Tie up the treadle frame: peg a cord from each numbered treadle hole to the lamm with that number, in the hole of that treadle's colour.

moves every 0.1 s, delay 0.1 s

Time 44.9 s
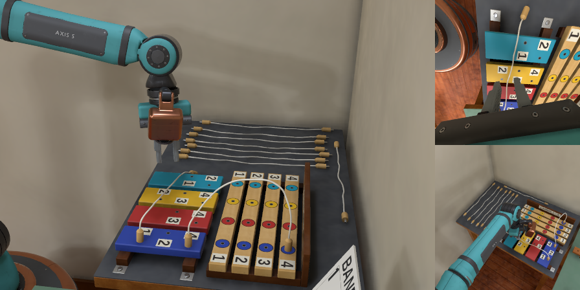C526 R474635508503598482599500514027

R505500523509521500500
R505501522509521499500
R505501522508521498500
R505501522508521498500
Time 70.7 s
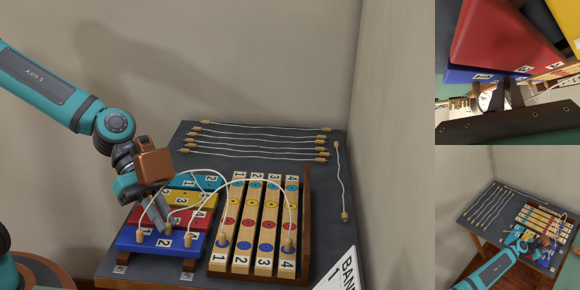C526 R477650464551562440576500565013

hold
hold
R497493502501501501500
R494483506502502502500
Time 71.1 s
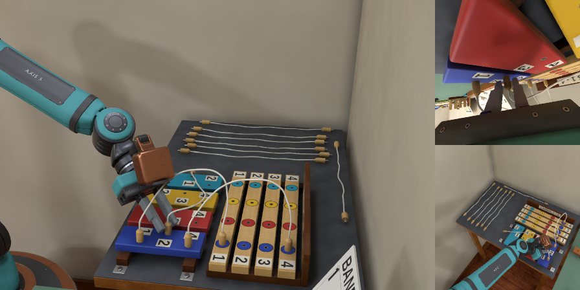C526 R477650464551562440576500565021

R492473514505505504500
R493469524508508506500
R497471533511510509500
R501477537513511510500
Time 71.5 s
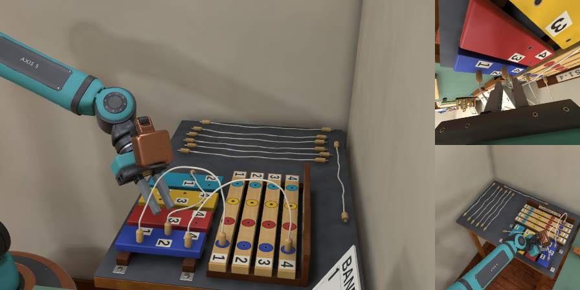C526 R475641470544568441581500559021

R505484539515512510506
R506490540516512509500
R507494541516513509500
R507496542516513508500
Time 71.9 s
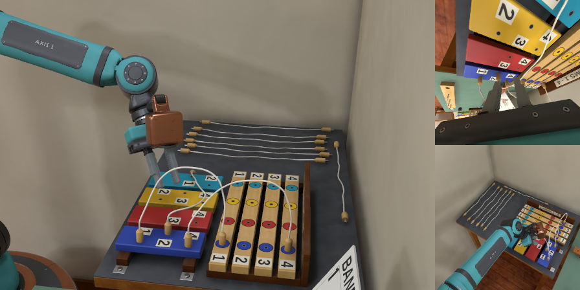C526 R477635485525584451589500545027

R507498542516513507500
R507499542516512507500
R507499542517512506500
R507500542517513506500
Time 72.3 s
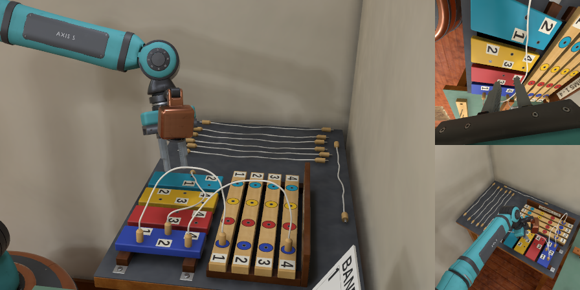C526 R479635498512592464594500533027

R507500542518513505500
R507501542518513504500
R507502541518512503500
R507504541517513502500
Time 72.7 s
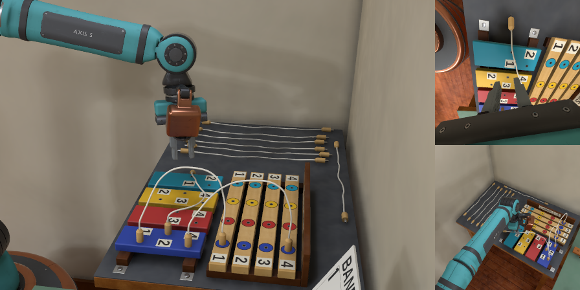C526 R482635514503599483598500518027

R506507540517513502500
R506510538517513501500
R505514532516511501500
R504518523513509500500
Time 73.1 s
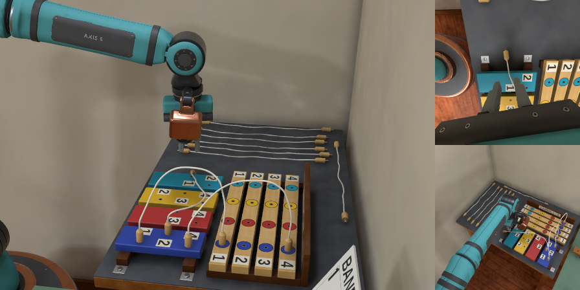C526 R485639529500600506600500501027

R502516513509506500500
R500510505
hold
hold
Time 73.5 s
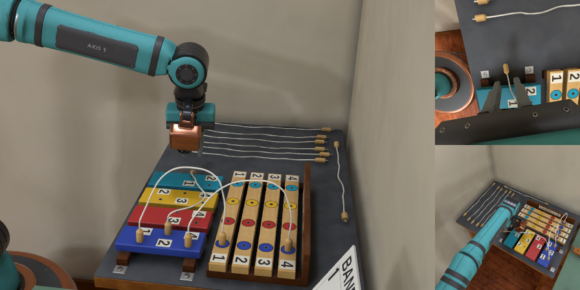C526 R486644532500599514600500496027

hold
R499507503
R499516507501500500500
R499525510
R499528510502499500500
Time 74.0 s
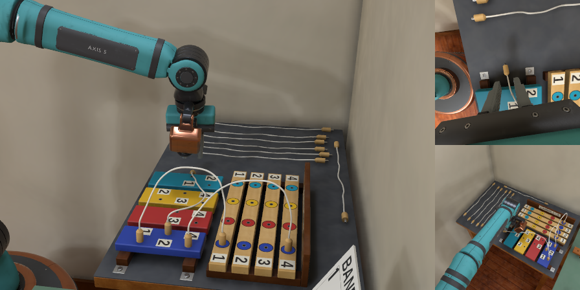C526 R486647534500599514600500496027

R499527508
R499523506
R498518503501500499500
R498512502
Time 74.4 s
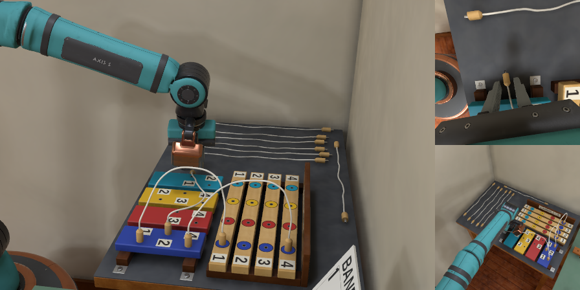C526 R486657536500599516600501497027

R498506501
R499502501
hold
R499499500500500500473
